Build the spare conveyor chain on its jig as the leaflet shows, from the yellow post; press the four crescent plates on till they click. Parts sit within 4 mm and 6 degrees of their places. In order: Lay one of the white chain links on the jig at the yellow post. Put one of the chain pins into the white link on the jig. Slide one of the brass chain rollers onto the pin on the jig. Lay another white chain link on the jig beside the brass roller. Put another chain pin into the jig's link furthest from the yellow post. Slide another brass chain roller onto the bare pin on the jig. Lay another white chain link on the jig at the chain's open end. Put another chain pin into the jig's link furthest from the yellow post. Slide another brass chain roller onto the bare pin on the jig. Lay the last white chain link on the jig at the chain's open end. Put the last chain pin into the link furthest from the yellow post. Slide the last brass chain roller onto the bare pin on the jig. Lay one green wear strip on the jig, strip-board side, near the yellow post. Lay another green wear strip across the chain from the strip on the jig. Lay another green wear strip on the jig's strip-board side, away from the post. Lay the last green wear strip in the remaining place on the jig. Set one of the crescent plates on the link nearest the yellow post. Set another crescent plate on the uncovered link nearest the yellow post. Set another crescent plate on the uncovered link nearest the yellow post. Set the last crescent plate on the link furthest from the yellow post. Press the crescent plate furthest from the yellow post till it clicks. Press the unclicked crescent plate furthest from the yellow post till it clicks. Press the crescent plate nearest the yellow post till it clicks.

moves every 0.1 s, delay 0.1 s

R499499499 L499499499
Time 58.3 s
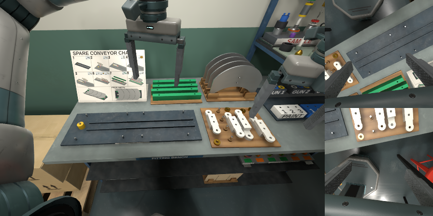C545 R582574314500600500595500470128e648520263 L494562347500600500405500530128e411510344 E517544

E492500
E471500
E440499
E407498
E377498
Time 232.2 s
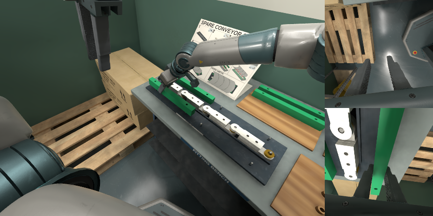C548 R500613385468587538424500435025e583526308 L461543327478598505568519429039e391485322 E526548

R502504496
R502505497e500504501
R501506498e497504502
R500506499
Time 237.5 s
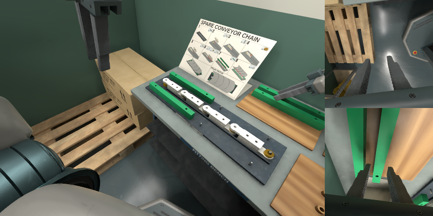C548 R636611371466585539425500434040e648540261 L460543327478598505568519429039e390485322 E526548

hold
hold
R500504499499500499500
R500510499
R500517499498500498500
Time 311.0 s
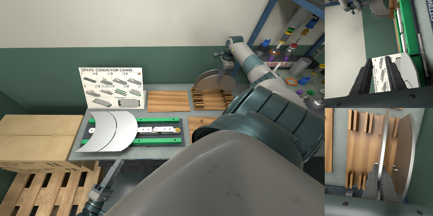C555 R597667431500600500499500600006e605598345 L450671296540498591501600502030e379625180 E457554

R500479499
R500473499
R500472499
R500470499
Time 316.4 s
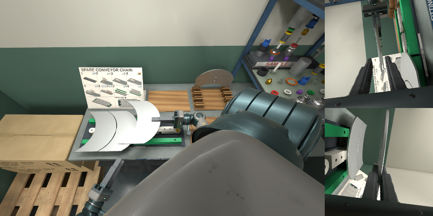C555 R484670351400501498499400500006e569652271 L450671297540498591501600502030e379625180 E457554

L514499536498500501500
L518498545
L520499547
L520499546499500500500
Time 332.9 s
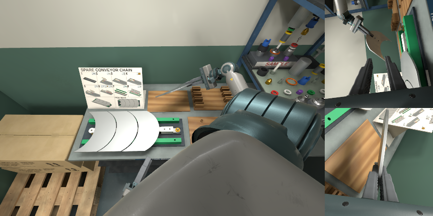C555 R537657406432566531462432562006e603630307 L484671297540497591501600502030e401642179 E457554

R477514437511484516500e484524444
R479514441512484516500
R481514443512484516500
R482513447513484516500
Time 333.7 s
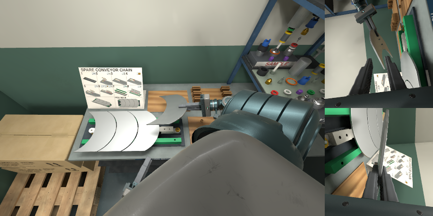C555 R524667370406530514474407527006e592643276 L484671298540497591501600502030e401642179 E457554

R488505462514488517500e476511490
R490504465513489517500
R491502469513491516500
R494500476510493513500
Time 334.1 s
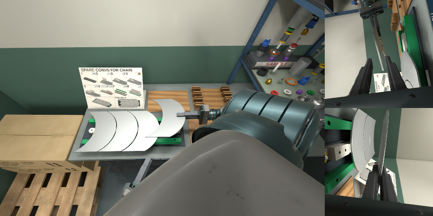C555 R520670357401510503490401508006e585646272 L484671298540497591501600502030e402642180 E457554

R496499483507495510500
R498498490
hold
hold
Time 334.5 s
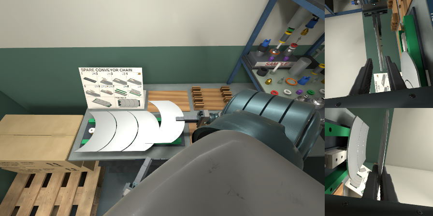C555 R519671352400501498499400500006e582648272 L484671298540497591501600502030e402642180 E457554

hold
L502499504
L505499511499500501500
L510498524
L514498534498500501500
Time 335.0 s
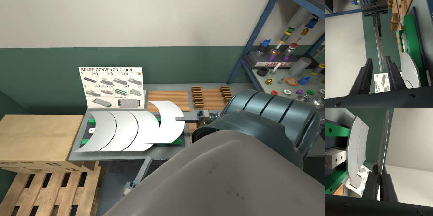C555 R519671352400501498499400500006e582648272 L485671299540498591501600502030e402643181 E457554

L518498543498500500500
L519499546498500500500
L519499545e527513533
L518499541e525510532
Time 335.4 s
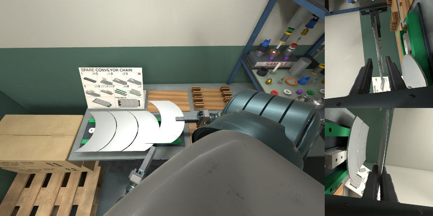C555 R519671352400501498499400500006e582648272 L490671313541500591500600500030e411647188 E457554

L515499532e520507526
L511499522
L506499511
hold
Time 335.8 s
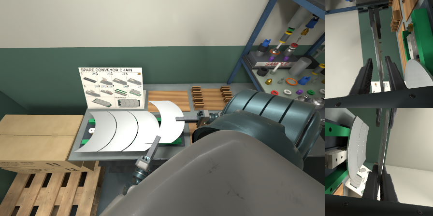C555 R519671352400501498499400500006e581648271 L495671325541500591500600500030e418650198 E457554

hold
hold
hold
L500499499500500500470
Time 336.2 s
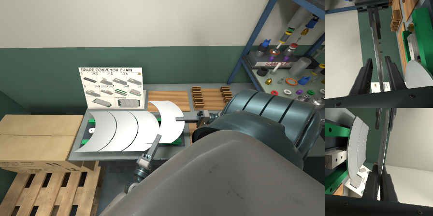C555 R519671352400501498499400500006e581648271 L496671326540500591500600500030e419651199 E457554

hold
hold
hold
hold
hold
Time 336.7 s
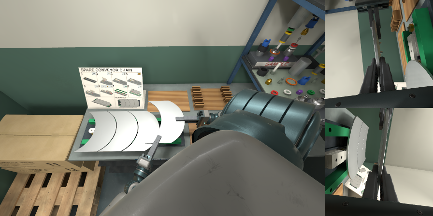C555 R519671352400500498500400500006e581648271 L496671326541500591500600499006e419651199 E457554

R500499499501500501524
hold
R500499498
hold
R504499498
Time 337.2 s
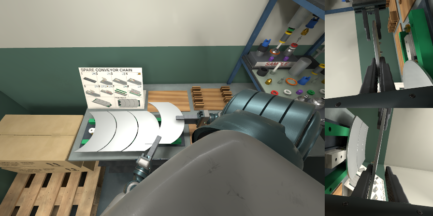C555 R519671352400500498500400500030e581648272 L496672326541504591499600497006e421651196 E457554

R512499499
R526499500
R542499499
R547499499 L500498499
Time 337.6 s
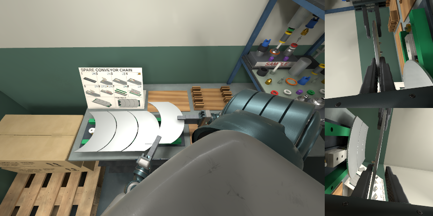C555 R522671352400500498500400500030e583647272 L496672326541503591499600497006e421651196 E457554

R542499499 L500505498503500498500
R528498499 L499517499
L499530499503500497500
L498539499503501496500
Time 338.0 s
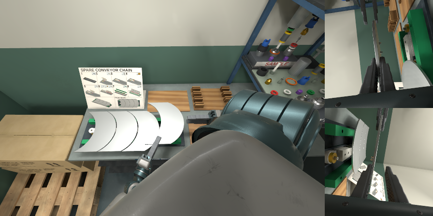C555 R536671352400500498500400500030e590644274 L496675326540502591500600497006e418651199 E457554

L499543498504501496500
L499539498503501496500
L499531498
L499520498
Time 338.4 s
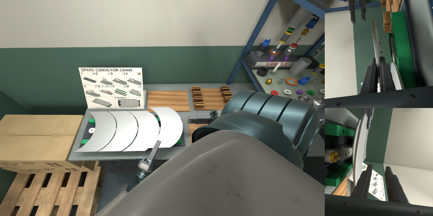C555 R537670352400500498500400500030e591643274 L495689326541499591503600500006e417649210 E457554

L499509498503500498500
hold
hold
R500499499
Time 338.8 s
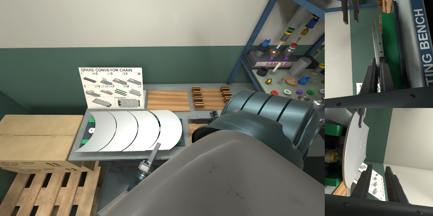C555 R537670352400500498500400500030e591643274 L495695326541499591504600499006e418649213 E457554

hold
L500496499
hold
R500499499 L500495499
L500494499
R500500499 L500494499
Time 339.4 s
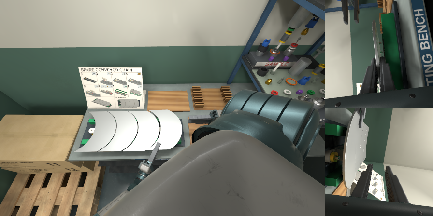C555 R537671352400500498500400500030e591643274 L495695326541499591504600499006e418649213 E457554

hold
hold
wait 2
L501498499504499498500
L501499499
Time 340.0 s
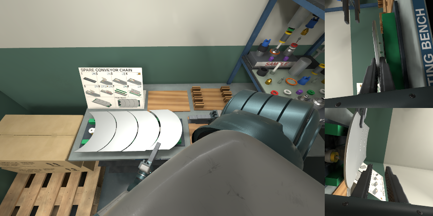C555 R537671352400500498500400500030e591643274 L495695326541499591504600499006e418649213 E457554

L501500499505499498500
L500501499
L498500499
L496499499
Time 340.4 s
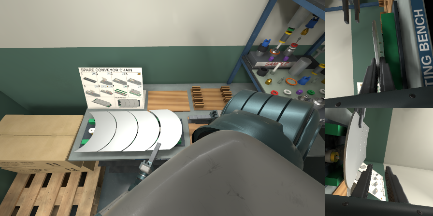C555 R537671352400500498500400500030e591643274 L495696326540497592505600501006e420649214 E457554

L495499499
L496499498503500500500
L498500498503500501500
L500500498503500503500
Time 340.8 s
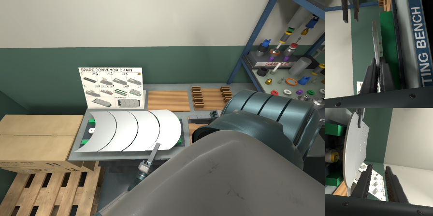C555 R537671352400500498500400500030e591643274 L494697326540497592505600501006e419649214 E457554

L500501499
L501502499502500502500e502500506
hold
L500498499
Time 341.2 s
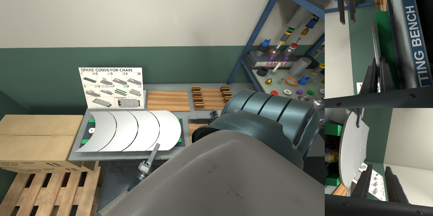C555 R537671352400500498500400500030e591643275 L494698326540499592501600500006e420649214 E457554

hold
hold
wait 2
L500499499
hold
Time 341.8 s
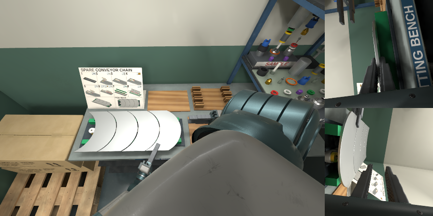C555 R537671352400500498500400500030e591643275 L494698326540499591500600501006e419649215 E457554

hold
hold
R499497500498499499470 L500498499502500499524
R497495502496498497500e501499504 L500498498
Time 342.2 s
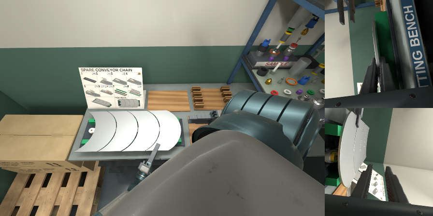C555 R537671352400500498500400500030e591643275 L494698326540499591500600501006e420649215 E457554

R493492505492496493500 L498499493
R489489508489494490500 L494500486
R486486510487493486500 L488500473
R484484511486492483500 L483500461
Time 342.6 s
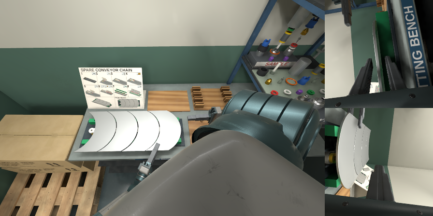C555 R535669354400506494494400507000e593642277 L493698325540497591501600503030e419649214 E457554

R484483512486493481500 L479497452
R483483512487493480500 L477493447e470493458
R483485511489494478500 L477488447e469490457
R483486511491495477500 L479485450e470488459
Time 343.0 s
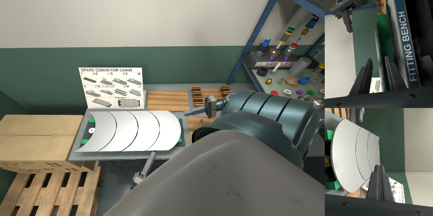C555 R530664359405524483472406522000e600637286 L487698311540497592501600503030e411648202 E457554

R483487510492496477500 L483486460e477489468
R483489510493497476500e511481539 L488489472e484491478
R483492509495498476500 L494493485e492495489
R483495507496498475500 Le497498496
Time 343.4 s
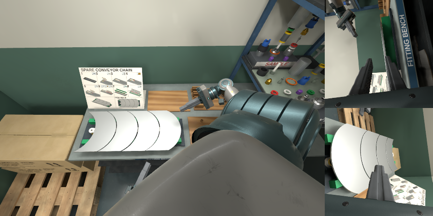C555 R524660363415546474447420529000e606630299 L481694297540497592501600503030e403644191 E457554

R482498503497498475500
R481501500498498475500
R480505496499498475500
R480509493499497475500
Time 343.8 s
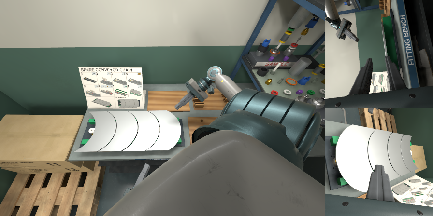C555 R518659364433568469426440530000e607624313 L480693295540497591501600503030e402644189 E457554

R482514490501497475500
R483518487502496476500
R486522485505496476500
R488525484506495477500
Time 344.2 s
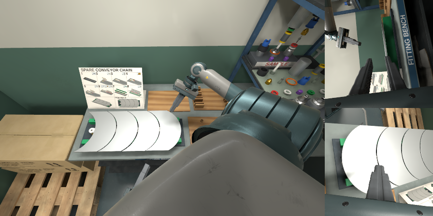C555 R512664362457584467410465527000e603619327 L481693295540497591501600503030e402644189 E457554

R492529485509495478500e472509518
R494531485512493480500e475506516
R496534486515492483500e482502514
R498535487517490486500
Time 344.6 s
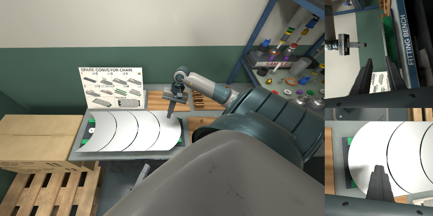C555 R508674357483595474403487519000e594621334 L481693295540497591501600503030e402644189 E457554

R499535488517488490500
R499531489516487494500
R499523491513489497500
R499515493509492499500
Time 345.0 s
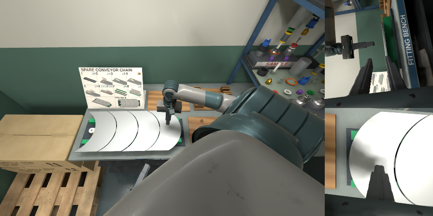C555 R508686353498600491400499505000e590622336 L481693295540497591501600503030e403644189 E457554

R499507496505496500500
hold
R500500499
hold
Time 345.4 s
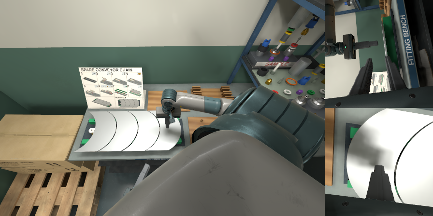C555 R507690352500600499400500498000e590624334 L481693295540497591501600503030e402644189 E457554

hold
hold
R500505498501500500500
R500512498
R501519498
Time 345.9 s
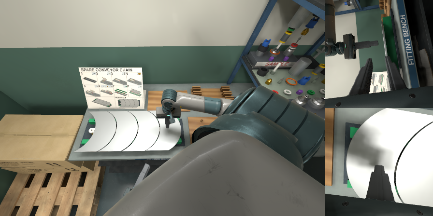C555 R507691352500600500400500498000e590624334 L481693295540497591501600503030e402644189 E457554

R501522499
R501522498
R500519499
R500515499
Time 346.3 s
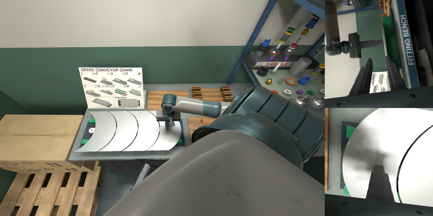C555 R508697352500600500400500498000e590626332 L481693295540497591501600503030e402644189 E457554

R500518499
R500518499
hold
R500518499500500500500
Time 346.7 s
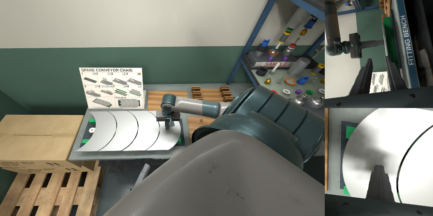C554 R507698353500600500400500498000e589626333 L480693296540496591501600503030e402644191 E457554

hold
L499500501
hold
R500514499
R500508499
R497497499
R493484499
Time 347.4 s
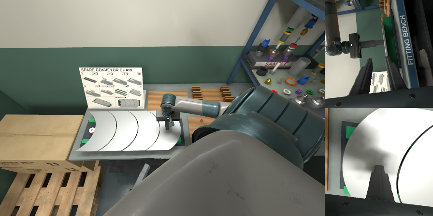C555 R507698353500600500400500498000e589626333 L480693295540497591501600503030e402644190 E457554

R479477499
R461478498
R445487496e446516514
R434495496e436513520
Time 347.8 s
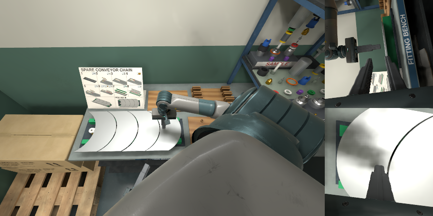C555 R499692352500600500400500498000e585628333 L480693295540497591501600503030e402643189 E457554

R433498498e436504526
R439501498e441503521
R454507498
R473516498
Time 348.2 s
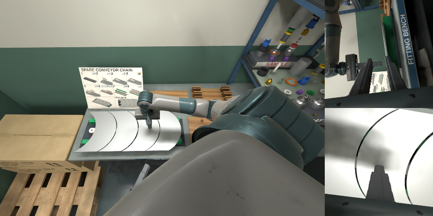C555 R478692351501600500400501498000e564631340 L481693295540497591501600503030e403643189 E457554

R489521498
R497521499
R500518499
R500516499
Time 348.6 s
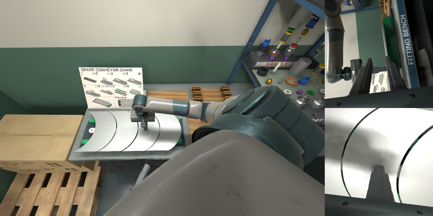C555 R473698351500600500400500498000e557633340 L481693295540497591501600503030e402644189 E457554

R500517500
hold
hold
hold
R501512499
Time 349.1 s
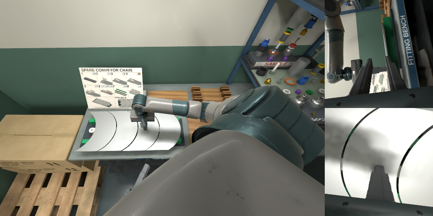C554 R472698352500600500400500498000e556633342 L480693296540496591501600503030e402644191 E457554

R500505499
R498493499
R492481499e493492511
R477477499e479489517
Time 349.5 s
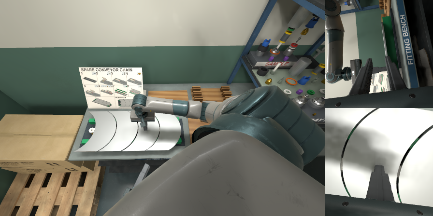C555 R473697351500600500400500498000e557633340 L480693295540497591501600503030e402643189 E457554

R463480498e463490517
R449490497e448490516
R440495498e439492511
R438498499
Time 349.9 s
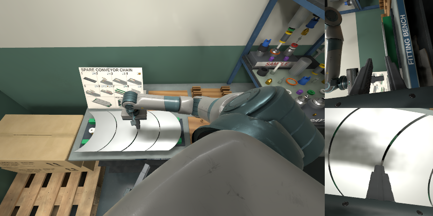C555 R460692351500600500400500498000e547630345 L481693295540497591501600503030e402644189 E457554

R441500499
R454506499
R468513498
R484517499
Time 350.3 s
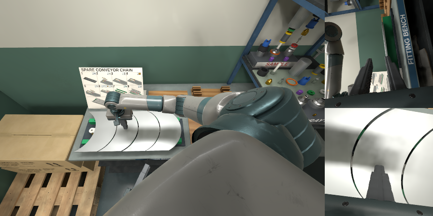C555 R442693350500600500400500498000e528629346 L481693295540497591501600503030e403643189 E457554

R494519499
R499518500
R501517499
R501517499
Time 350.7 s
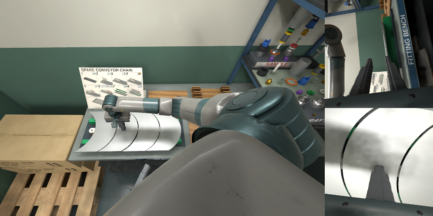C555 R438698351500600500400500498000e523630344 L481693295540497591501600503030e403644189 E457554

R501520499
R501520499
hold
hold
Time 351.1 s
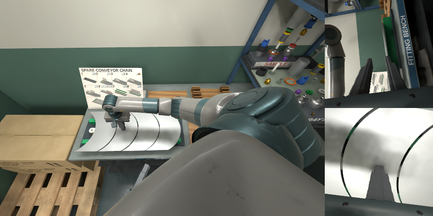C554 R437698352500600500400500498000e521630345 L480693296540496591501600503030e402644191 E457554

R501514499
R501507499
R498494499
R493482499
R478477499
